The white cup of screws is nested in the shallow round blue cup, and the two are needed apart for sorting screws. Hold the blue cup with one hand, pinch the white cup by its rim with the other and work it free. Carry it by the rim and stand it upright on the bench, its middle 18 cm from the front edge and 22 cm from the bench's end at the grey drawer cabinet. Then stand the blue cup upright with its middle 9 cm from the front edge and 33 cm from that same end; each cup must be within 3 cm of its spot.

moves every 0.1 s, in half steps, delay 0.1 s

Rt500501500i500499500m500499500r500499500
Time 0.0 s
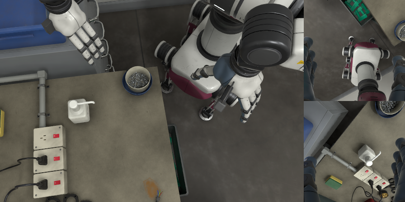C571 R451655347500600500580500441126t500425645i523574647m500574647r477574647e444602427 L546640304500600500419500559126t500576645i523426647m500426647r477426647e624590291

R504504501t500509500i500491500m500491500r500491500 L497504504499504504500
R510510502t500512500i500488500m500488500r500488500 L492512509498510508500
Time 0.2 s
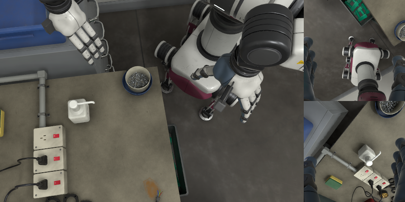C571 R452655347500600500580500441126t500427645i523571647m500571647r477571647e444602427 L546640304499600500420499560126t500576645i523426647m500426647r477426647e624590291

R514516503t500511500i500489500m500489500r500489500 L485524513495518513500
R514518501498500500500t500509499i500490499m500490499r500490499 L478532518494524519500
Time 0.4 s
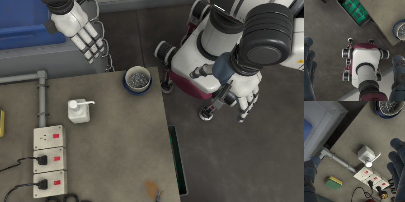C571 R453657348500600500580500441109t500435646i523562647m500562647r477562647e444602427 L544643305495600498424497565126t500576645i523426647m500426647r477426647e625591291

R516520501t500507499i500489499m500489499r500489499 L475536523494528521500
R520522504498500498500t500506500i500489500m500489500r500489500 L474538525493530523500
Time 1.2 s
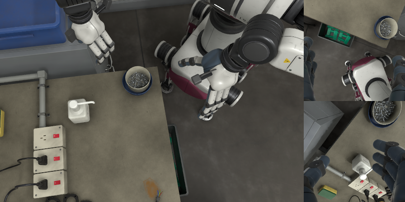C571 R463669349502600497580497441067t500451645i523535647m500535647r477535647e442605428 L532659315460592498463487592126t500576645i523426647m500426647r477426647e628601285

R528534504498498500500t500511500i500488500m500488500r500488500e495516497 L473540523495532524500
R530534504498498500500t500510500i500489500m500489500r500489500 L475540523493530525500
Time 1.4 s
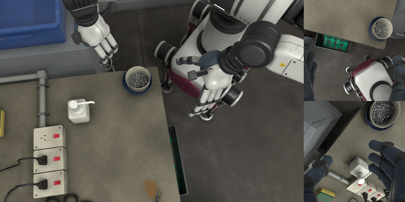C571 R466672349502600497581496441055t500456645i523528647m500528647r477528647e442606427 L529663318453588501475486596126t500576645i523426647m500426647r477426647e628604283

R530534504496500497500t500511500i500495500m500495500r500495500 L472542525493530525500e498542481
R529534506t500512500i500496500m500496500r500496500 L472544525493530525500e494548480
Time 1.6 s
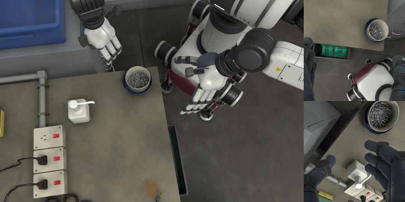C571 R469676350502600496581495441044t500462645i523523647m500523647r477523647e441607427 L526667321446584504487487598126t500576645i523426647m500426647r477426647e627608281

R528534504t500512500 L468546524493530523500e490548480
R528534504498500500500t500512500 L468546526493532525500
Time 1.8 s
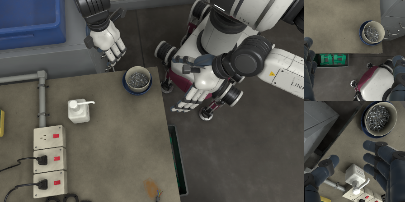C571 R472680350503600495581495441036t500468645i523522647m500522647r477522647e441608426 L522672323439579508499489599126t500576645i523426647m500426647r477426647e626613279

R528534504t500508498i500495499m500495499r500495499 L468548528493532525500
R528534504498500498500t500504500i500499500m500499500r500499500 L466550528493530525500
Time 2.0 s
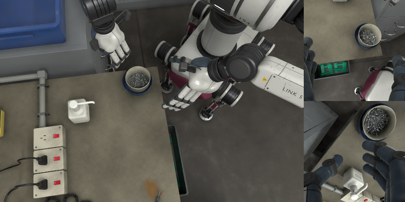C571 R475683351503600494581494441029t500474645i523521647m500521647r477521647e441609425 L519677327434574514512492599126t500576645i523426647m500426647r477426647e624618278

R526532503498500498500t500508498i500497499m500497499r500497499 L466552526493530523500
R526530503t500502500i500502500m500502500r500502500 L466552526493532523500
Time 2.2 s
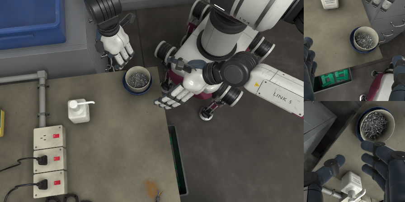C571 R478687351504600494580493441025t500476645i523519646m500519646r477519646e441609424 L515682329430569519523496597126t500576645i523426647m500426647r477426647e621624276

R524526503498498498500 L466550526493532525500
R522526502t500499501 L464550525493530525500
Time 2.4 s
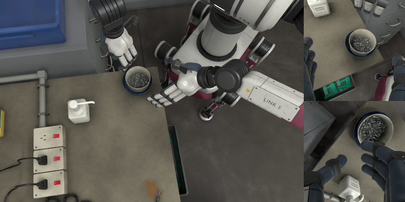C571 R480689351504600494581493441024t500478644i523520646m500520646r477520646e441610422 L511687333427563526535502594126t500576645i523426647m500426647r477426647e619630275

R518522504498500500500 L464550525493528523500
R514518503498500500500 L467548524495528524500
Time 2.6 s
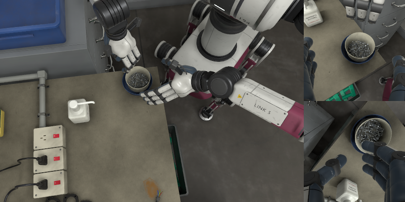C571 R482692352504600493581492442026t500477645i523521646m500521646r477521646e441610421 L508692336425557533545507589126t500576645i523426647m500426647r477426647e615636275

R512514502 L474540519496524520500
R512514502 L479530512495518513500
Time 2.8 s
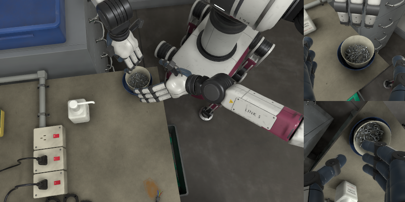C571 R483694352505600493581492442026t500477645i523521646m500521646r477521646e441611420 L505696338424552539552512584126t500576645i523426647m500426647r477426647e613641275

R508510502 L486518507496510507500
R504504501 L493508503499504504500
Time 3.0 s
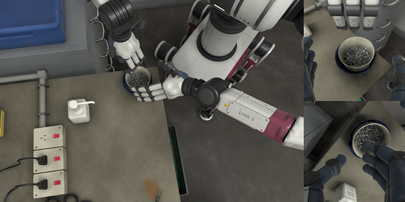C571 R484695352505600493581492442026t500477645i523521646m500521646r477521646e441611420 L503698339424551542555515582126t500576645i523426647m500426647r477426647e611642275

hold
hold
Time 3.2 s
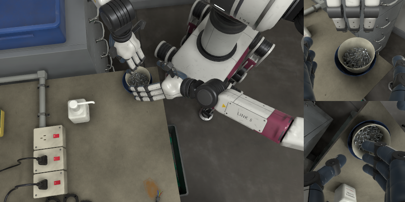C571 R485695352505600493581492442026t500477645i523521646m500521646r477521646e441611419 L503698339424550542556515582126t500576645i523426647m500426647r477426647e610642275

R500502498 L498502500
R503516496 L489512504
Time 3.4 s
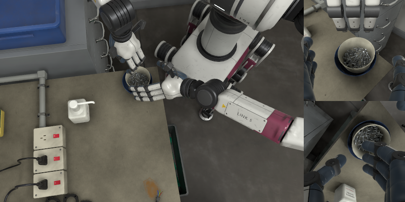C571 R485695352505600492581492442026t500477645i523521646m500521646r477521646e441611419 L503698339424550542556515582126t500576645i523426647m500426647r477426647e610642275

R503530495498500500500 L480524510500498500500
R503538495e495522487 L472536515
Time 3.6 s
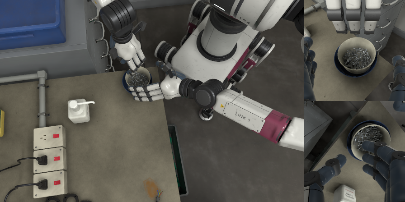C571 R485698351505600492581491442026t500477645i523521646m500521646r477521646e441612418 L501701340424550542555515582126t500576645i523426647m500426647r477426647e608646275

R503538496 L471540514
R503536496 L473540513
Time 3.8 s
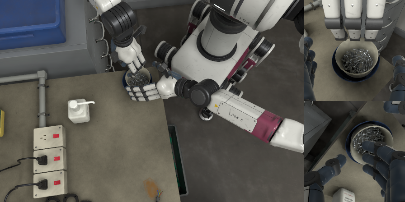C571 R485702351505600492581491442026t500477645i523521646m500521646r477521646e440615416 L497705342424550542555515582126t500576645i523426647m500426647r477426647e605651276

R502534498 L479540512
R502532498 L482536509
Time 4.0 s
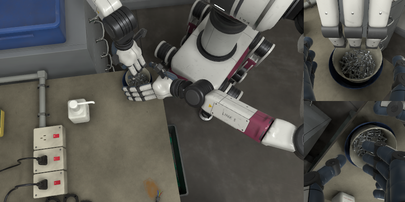C571 R486706351505600492581491442026t500477645i523521646m500521646r477521646e440616415 L495709343424550542555515582126t500576645i523426647m500426647r477426647e603655277

R500528500 L486528509
R500518500 L491516504
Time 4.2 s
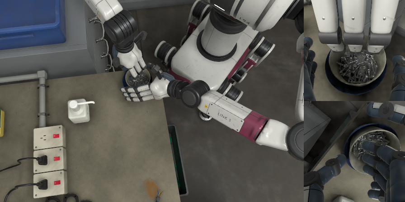C571 R486709351505600492581491442026t500477645i523521646m500521646r477521646e440617413 L493712344424550542555515582126t500576645i523426647m500426647r477426647e601659278

L498508502
hold
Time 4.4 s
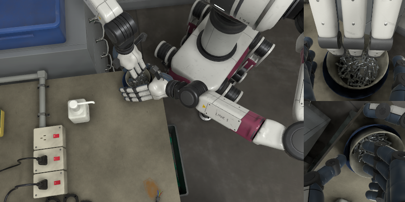C571 R486710351505600492581491442026t500477645i523521646m500521646r477521646e440618413 L493713344424550542555515582126t500576645i523426647m500426647r477426647e601660279

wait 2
Lt500502498i500487494m500494497r500503500
Lt500491503i500486493r500515504
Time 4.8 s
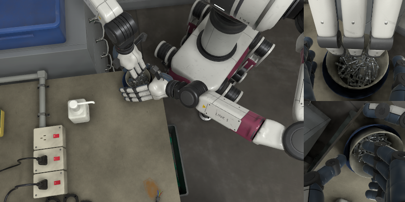C571 R486710351505600492581491442026t500477645i523521646m500521646r477521646e440618413 L493713344424550542555515582126t500576645i523426647m500426647r477426647e601660279

Lt500489504r500518505
Lt500487504i500495497m500497499r500518504
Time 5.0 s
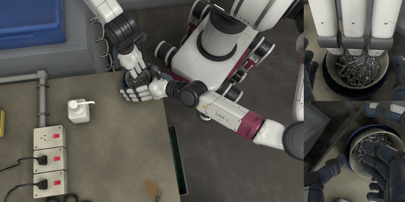C571 R486710351505600492581491442026t500477645i523521646m500521646r477521646e440618413 L493713344424550542555515582126t500573645i523415642m500422644r477434648e601660279

Lt500490503r500514502
Lt500492502
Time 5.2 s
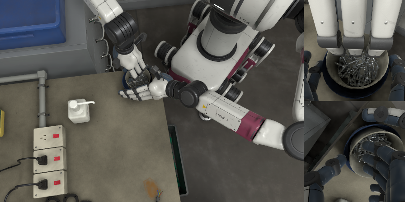C571 R486710351505600492581491442026t500477645i523521646m500521646r477521646e440618413 L493713344424550542555515582126t500566648i523413640m500420644r477444651e601660279

Lt500494501r500509500
Lt500496500r500511500
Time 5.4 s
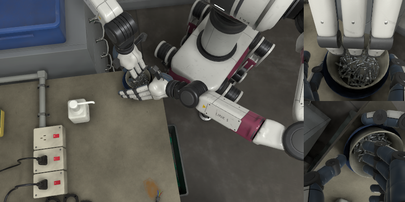C571 R486710351505600492581491442026t500477645i523521646m500521646r477521646e440618413 L493713344424550542555516582126t500563648i523413640m500419644r477447651e601660279

Lr500512500
hold
Lt500494500
Lr500509501
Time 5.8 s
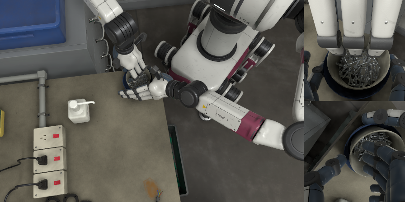C571 R486710351505600492581491442026t500477645i523521646m500521646r477521646e440618413 L493713344424550542555516582126t500564647i523413640m500419644r477449651e601660279

hold
Rt500505500i500496501m500496501r500496501
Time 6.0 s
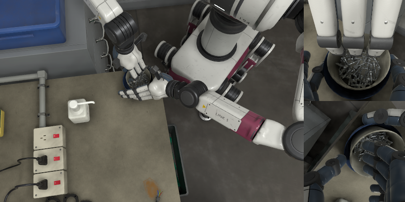C571 R486710351505600492581491442026t500477645i523521646m500521646r477521646e440618413 L493713344424550542555516582126t500563647i523413640m500419644r477448651e601660279

hold
Rt500505500i500495500m500495500r500495500
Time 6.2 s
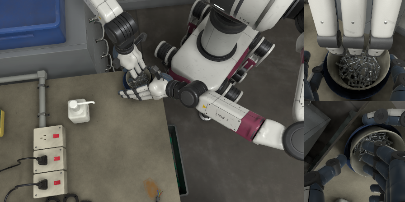C571 R486710351505600492581491442021t500480645i523519647m500519647r477519647e440618413 L493713344424550542555516582125t500562647i523413640m500419644r477448651e601660279

Rt500505500i500494500m500494500r500494500
Rt500505500i500494500m500494500r500494500
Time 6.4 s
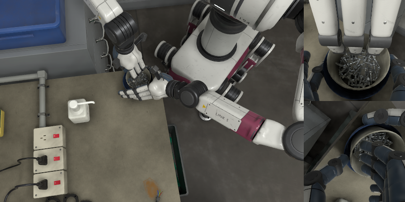C571 R486710351505600492581491442016t500482645i523516647m500516647r477516647e440618413 L493713344424550542555516582125t500562647i523413640m500419644r477448651e601660279

Rt500505500i500494500m500494500r500494500
Rt500501500i500494500m500494500r500497500
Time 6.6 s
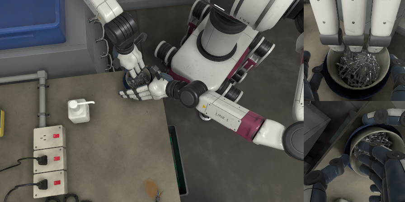C571 R486710351505600492581491442011t500484645i523513647m500513647r477513647e440618413 L493713344424550542555516582125t500562647i523413640m500419644r477448651e601660279

Ri500494499m500494499r500500499
Rt500500499i500499499m500494499
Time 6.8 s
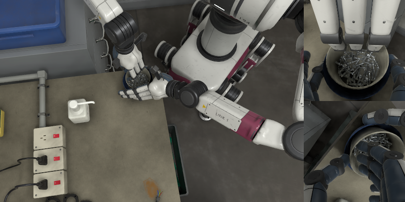C571 R486710351505600492581491442008t500484646i523511647m500509647r477513647e440618413 L493713344424550542555516582125t500562647i523413640m500419644r477448651e601660279

Rt500503499i500498499m500499500r500497499
Rt500514494i500494497m500495497r500491497
